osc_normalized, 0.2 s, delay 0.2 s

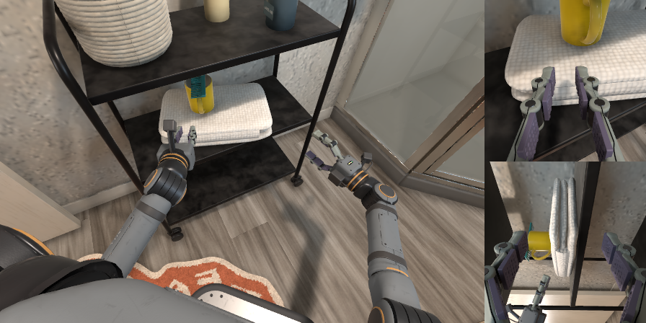R 640 -21 490, 55 84 0, 0 0 -100, 84. L 508 323 557, 89 32 -33, 35 -94 2, 24. Head 19 54. Camera 121 24 1060, 55 19 -81, 33 -95 0

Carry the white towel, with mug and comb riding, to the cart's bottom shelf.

[0.000, 0.000, 0.000, 0.000, 0.000, 0.000, -0.58, 0.192, 0.196, -0.007, -0.046, 0.102, 0.107, 0.56, 0.000, 0.000]
